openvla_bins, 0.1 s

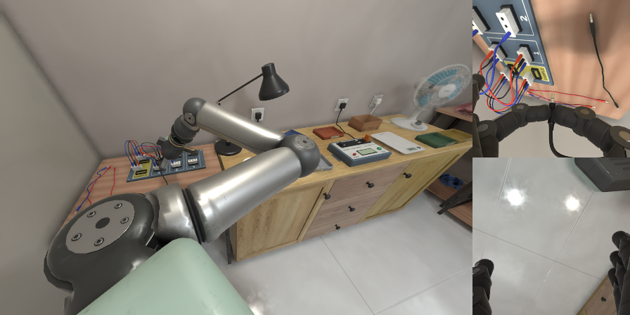R 482 553 197, 0 79 62, -71 -44 56, 126, tips 0 -75 145, 23 74 147, 0 74 147, -23 74 147. L -296 13 636, -62 46 64, 2 82 -58, 1, tips 0 11 130, 23 -78 145, 0 -8 132, -23 -89 140. Base. Head 45 38. Camera 552, 0 -79 -62

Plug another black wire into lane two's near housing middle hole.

128 128 128 128 128 128 255 128 128 128 128 128 128 128 128 128 128 128 128 139 131 143 118 141 143 1 128 128 128 128 128 128 128 128 128 128 128 128 128 128 128 128 128
